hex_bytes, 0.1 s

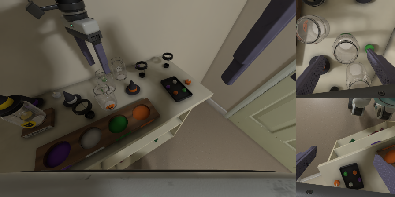R 220 119 145, 0 100 0, -100 0 0, 128. L -212 250 372, 0 100 0, -81 0 59, 94. Base. Head 0 52. Camera 1308, 0 79 61, 100 0 0

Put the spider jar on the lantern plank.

8008008008008008000007FE80084C800800800440800800800800800
